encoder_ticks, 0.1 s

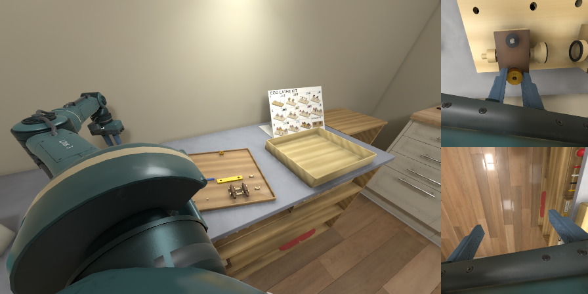R joints 127 21 -105 77 -57 97 -126, 480 -95 334, 0 0 -100, 0 100 0, 110. L joints 87 119 -91 45 93 -89 -11, -25 804 112, 0 0 -100, -89 45 0, 25. Torso joints 365. Base. Head 57 34. Camera 77 75 491, 45 69 -57, 84 -54 0
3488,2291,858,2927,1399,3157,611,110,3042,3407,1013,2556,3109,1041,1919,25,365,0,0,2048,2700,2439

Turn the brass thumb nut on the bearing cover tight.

3488,2292,858,2928,1399,3157,611,110,3049,3409,1015,2560,3102,1037,1608,0,365,0,0,2048,2699,2439
